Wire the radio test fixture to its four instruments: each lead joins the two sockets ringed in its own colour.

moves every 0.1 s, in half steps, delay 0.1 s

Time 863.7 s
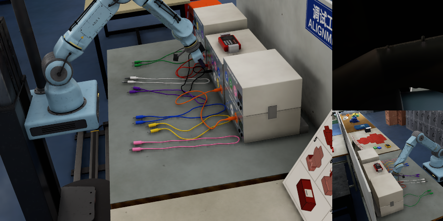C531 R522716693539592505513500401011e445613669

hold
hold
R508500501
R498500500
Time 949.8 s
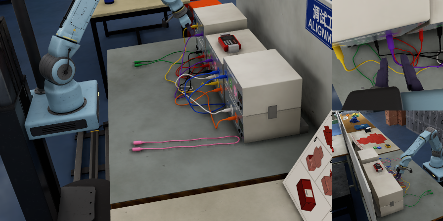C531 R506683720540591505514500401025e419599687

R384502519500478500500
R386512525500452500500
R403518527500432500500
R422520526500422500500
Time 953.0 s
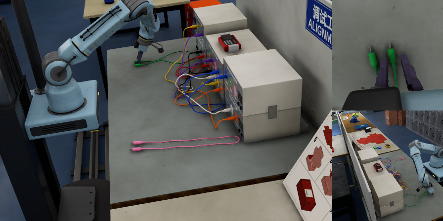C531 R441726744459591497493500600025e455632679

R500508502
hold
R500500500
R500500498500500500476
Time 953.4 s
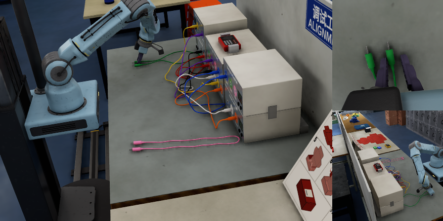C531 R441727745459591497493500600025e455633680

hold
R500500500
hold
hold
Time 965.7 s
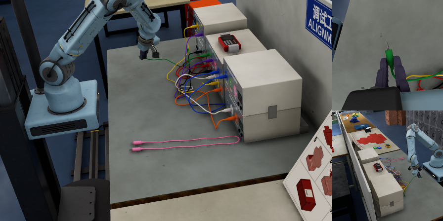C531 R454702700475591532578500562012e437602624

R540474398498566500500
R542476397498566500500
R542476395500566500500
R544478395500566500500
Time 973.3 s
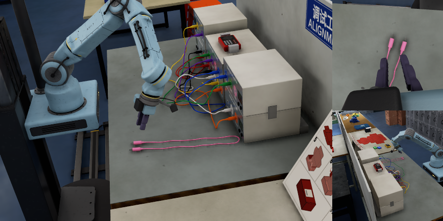C531 R457707556461591489472500596024e455621628

R479538491500546500500
R485536494502522500500
R492522499502508500500
R498508500
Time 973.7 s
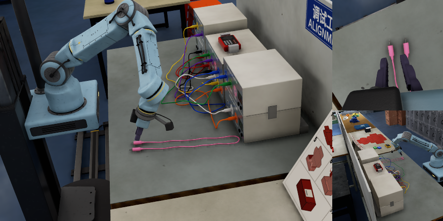C531 R453715555459591501501499600024e458627623

hold
hold
R498520498
R497540496498500500500
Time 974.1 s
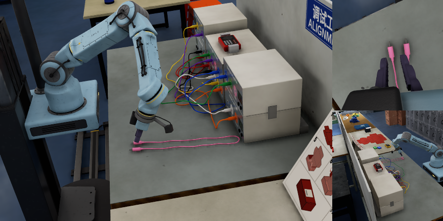C531 R453717555459591501501499600024e458628622

R498546498
R500538500
R500528502
R500518502
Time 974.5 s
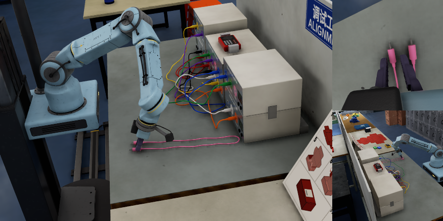C531 R452725554459591501502500600024e460634621

R500508502
hold
R500500500
R500500500500500500476
hold
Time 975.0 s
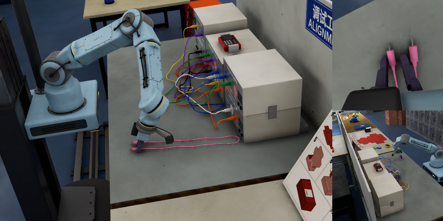C531 R452726555459591500502500600024e461634621

hold
hold
hold
hold
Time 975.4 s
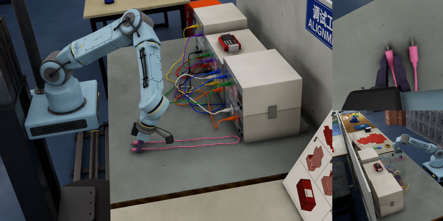C531 R452726555459591501502500600012e461634621

hold
hold
R502480500500498500500
R504458501500490500500
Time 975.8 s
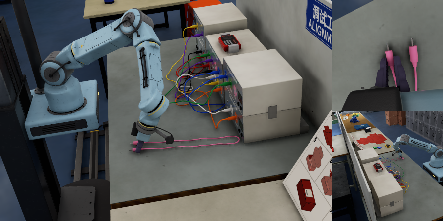C531 R452726555459591501501500600012e460633621

R506444501500466500500
R510442499500442500500
R518440502500424500500
R526442505498412500500
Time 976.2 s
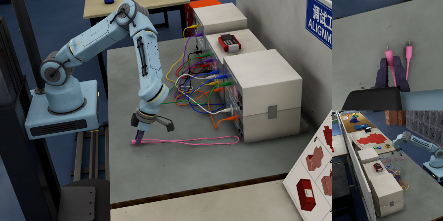C531 R454714554461591488470500595012e455621628

R533446508498410500500
R539450511500410500500
R545454512500412500500
R548458515500412500500
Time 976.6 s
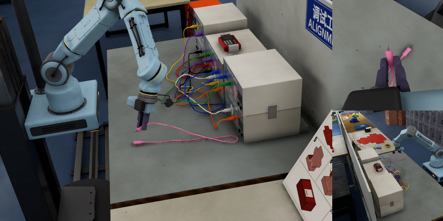C531 R462702557478591466416500555012e444606635

R552460517500410500500
R554462519500412498500
R558466520500412498500
R560468520500410500500
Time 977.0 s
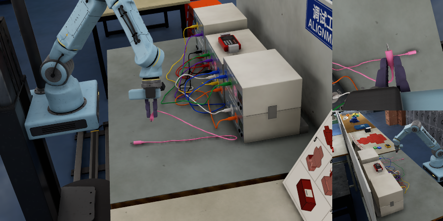C531 R474694561504592460400500490012e431596631

R562472522500410500500
R560476522500412498500
R558480522500416498500
R562482522500414500500
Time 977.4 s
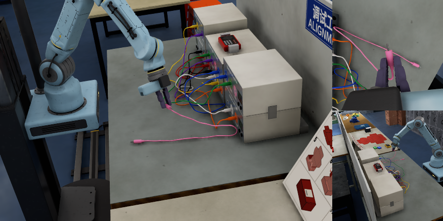C531 R487688565528591470428499431012e420592619

R567484525500412500500
R573488526502414500500
R587494528502422500500
R607500529502430498500e544562429
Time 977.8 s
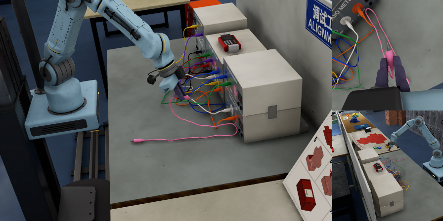C531 R502685571539592493485498401012e420597604

R609510527502454498500
R601516518502480500500
R580518517
R557518510
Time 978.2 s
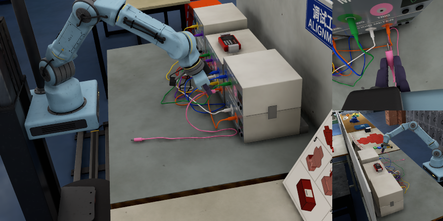C531 R525686576540592505514499401012e433611598

R530510504
hold
R500502500
hold
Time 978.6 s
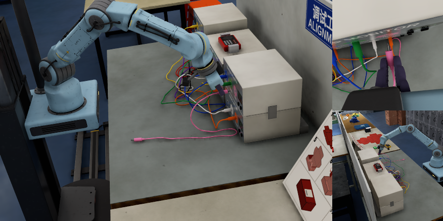C531 R531688577540592505514499401012e437613598

hold
hold
R510502499
R520502499502502500500
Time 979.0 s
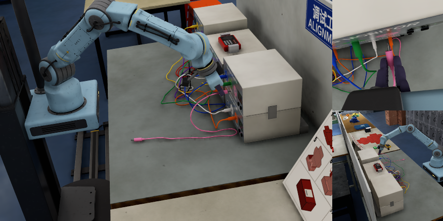C531 R531688577540592505513499401012e437614598

R524502499
R520498501
R522500503
R526500503
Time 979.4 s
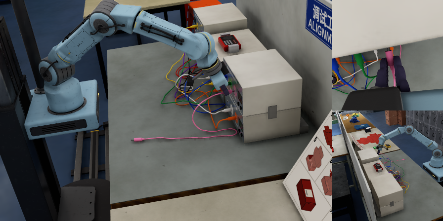C531 R536689577539592506513501401012e441618599

R526500503
R528500502
R528500502
R520500501
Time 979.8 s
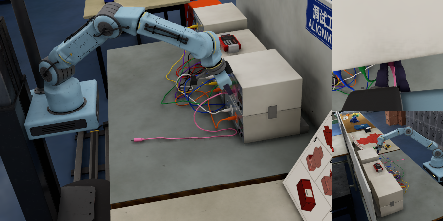C531 R538689577537593506512501401012e443620599

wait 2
R508500499
R498500500
R496500499
hold
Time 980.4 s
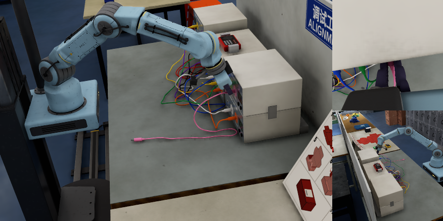C531 R537689577539592505513500401012e442619599

hold
R498500500500500500512
hold
hold
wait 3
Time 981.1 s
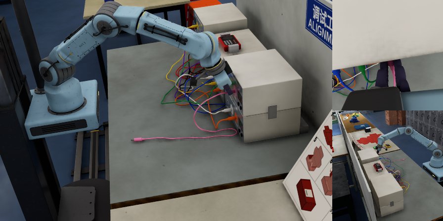C531 R537689578539592505513500401014e442619599

hold
hold
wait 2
R488488498
R472476496
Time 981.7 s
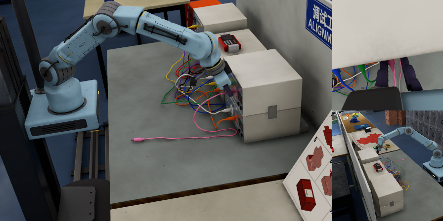C531 R537689577539592505513500401024e441618599

R448470493
R426476492
R401486487500508500500
R387498483500520500500
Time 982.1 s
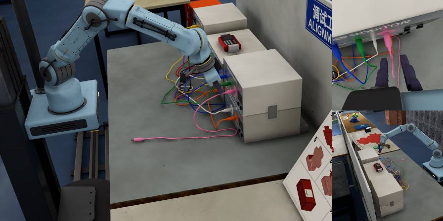C531 R524683576540592505512500401024e428605599

R393508482500542500500
R406516481502564500500
R422518483502578500500
R432518483500586502500
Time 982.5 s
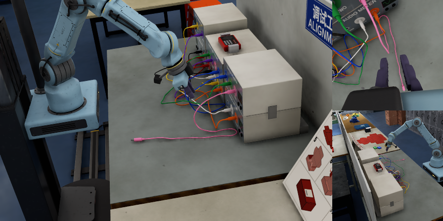C531 R501685571539591490474501403024e418594609

R444516484500584502500
R448516485500584502500
R449518487500584502500
R449520489500588502500
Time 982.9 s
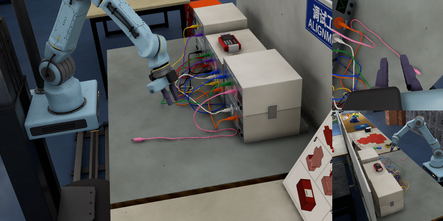C531 R488688568526592469422501437024e424592625

R449520489500588502500
R451522489499586504500
R453524492499586504500
R452526494500586502500
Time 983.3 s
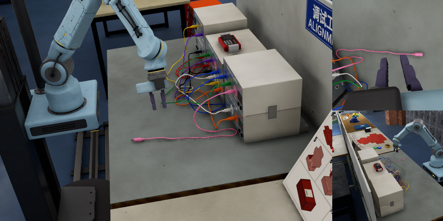C531 R476693566501592460400500498024e435598637

R452528496500586502500
R454530496500588502500
R456532496500586502500
R458534498500584502500
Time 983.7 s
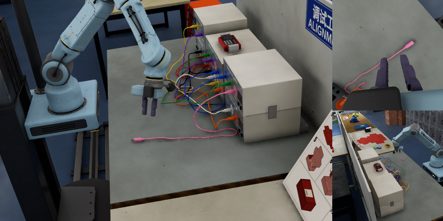C531 R466699565476592468420500560024e446608640

R462536499502586502500
R466538499502584502500
R468538500500576500500
R475538503500566500500e521536466
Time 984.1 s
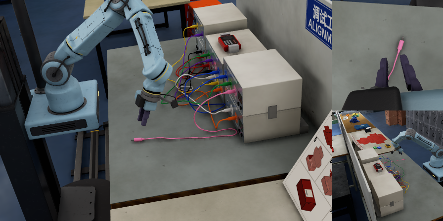C531 R457707564461591489473500596024e455619635

R482536502502542500500
R484534498502522500500
R492520499500508500500
hold
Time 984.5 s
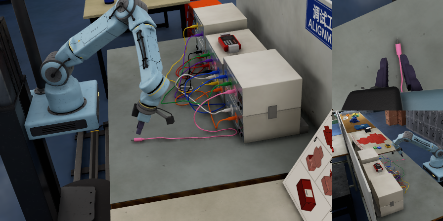C531 R453715564459591501501499600024e457624631

hold
R498510514500500500500
R497522526500502500500
R499532524
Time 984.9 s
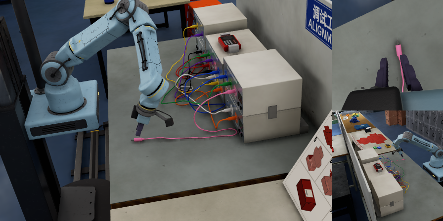C531 R453717566459591501502499600024e458625632

R500538514
R501534508
R499526504
R500518502
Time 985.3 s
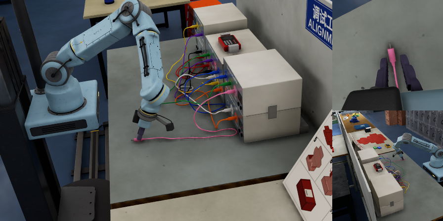C531 R453724569459591501502500600024e460629633

R500514502
R500508500
hold
R500502500500500500476
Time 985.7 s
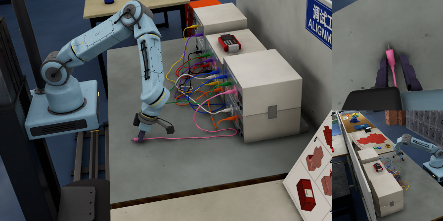C531 R453726570459591501502500600024e461630632

hold
hold
hold
hold
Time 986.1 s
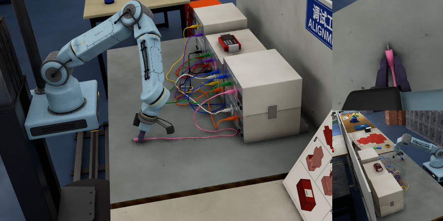C531 R453726570459591501502500600012e461630633

hold
hold
hold
R500482500
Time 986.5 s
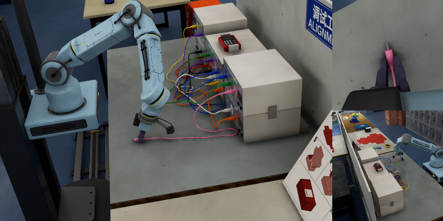C531 R453726570459591501502499600012e461630633

R502460502498494500500
R504444513498472500500
R509440523500448500500
R515442536500430500500
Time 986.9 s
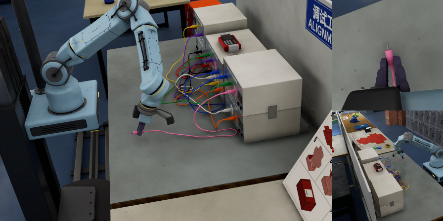C531 R454716572460592493482500598012e456621639

R520448549500420500500
R522458559500418500500
R526464564500414500500
R529470567500416500500
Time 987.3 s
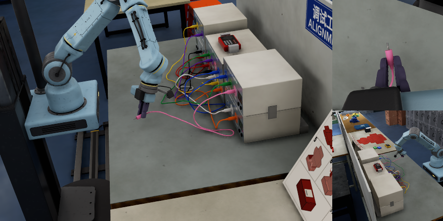C531 R459706584472592471427500569012e443606654

R531472569500416500500
R533476569500416500500
R535478571500416500500
R535482571500418498500
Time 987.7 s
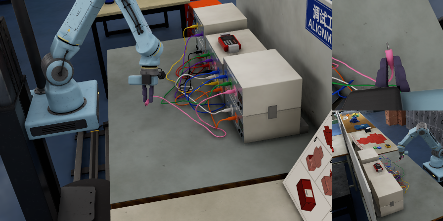C531 R467700600495592460401499511012e429596662

R539484574500416498500
R539484572500418500500
R543486572500418500500
R543488572500416498500
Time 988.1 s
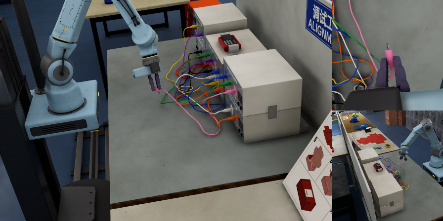C531 R475697616520592465414499449012e418589661

R545490573500416498500
R545490569500422500500
R542492562502430500500
R548494563502432500500
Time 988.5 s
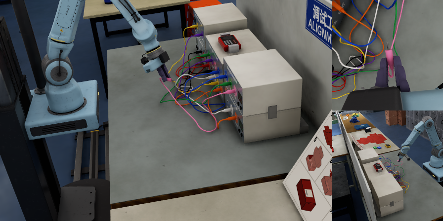C531 R485695632536592482457499409012e414586651

R554498566502434500500
R565502569502438500500
R581506569502446500500
R594512563502460500500
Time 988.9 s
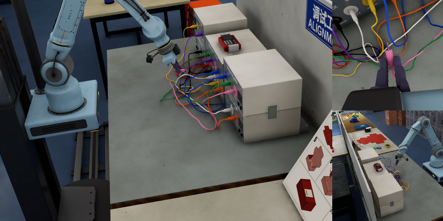C531 R500695647540592501503500400012e422589641

R596518549500478500500
R585520530
R560516516502500498500
R539512507
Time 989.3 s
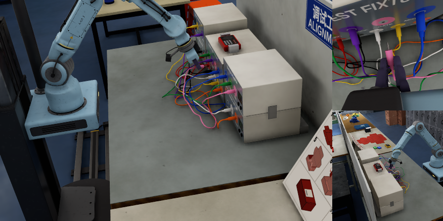C531 R517699655539592506514500401012e435598641

R518506500500502500500
hold
hold
hold
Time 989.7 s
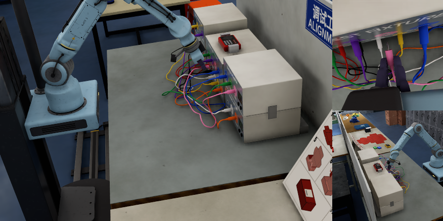C531 R520699655540592505513500401012e437600642

R510502499
R520502501
R524502501
R522498503
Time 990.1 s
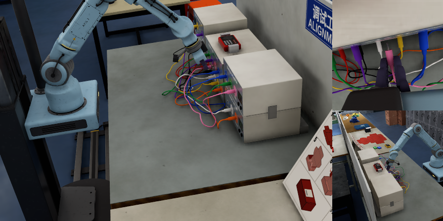C531 R523700655539592505513500401012e439602642

R522498503
R526500501
R526500501
R528500502
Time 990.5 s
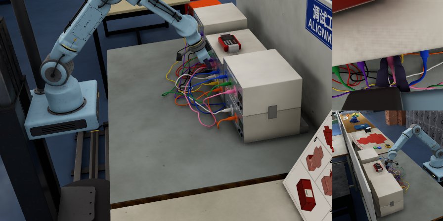C531 R526700656538592505513500401012e442604642

R526502501
hold
hold
R510500499
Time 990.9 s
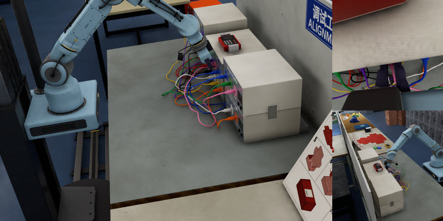C531 R527700656537593505513500401012e442605642

R500500498
R498500498
hold
hold
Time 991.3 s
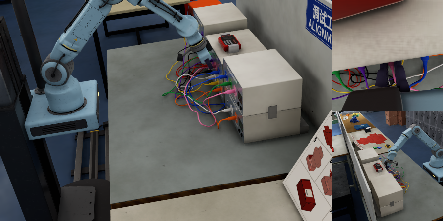C531 R527700656539592505513500401012e441604642

R498500500500500498512
hold
R498500498500500500500
hold
hold
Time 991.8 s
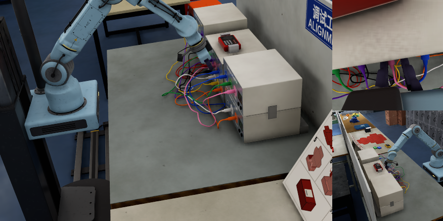C531 R527700656540592506514500401024e441604642

hold
R488486496
R474470495500500500505
R453458488
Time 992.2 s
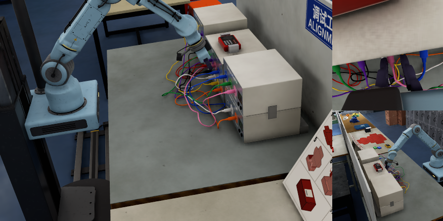C531 R524697655540592506514500401024e438601641

R432456483500500500532
R410456476
R395456468500500500537
R392462465
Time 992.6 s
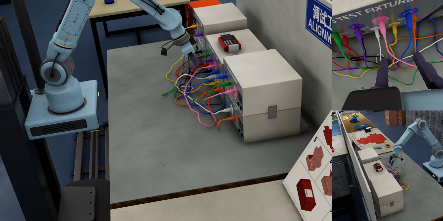C531 R506687650540591506513500401061e421589638

R388464463500500502500
R398466466
R411468472
R436470481
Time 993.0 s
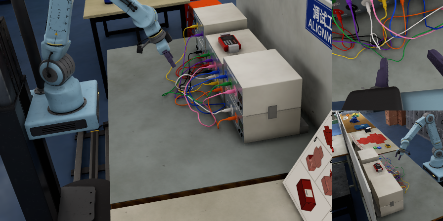C531 R483679642540592505513500401072e400580636

R459474490
R482488498
R494496499
hold
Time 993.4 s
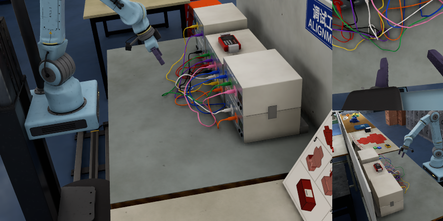C531 R478676641540592506513500401072e393578638

hold
hold
hold
hold
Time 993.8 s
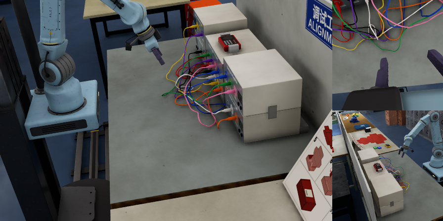C531 R478676641539592506513500401072e393578638

hold
hold
hold
hold
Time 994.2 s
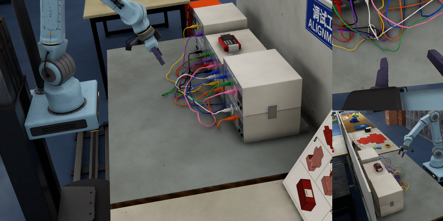C531 R478676641539592506513500401072e393578638

done
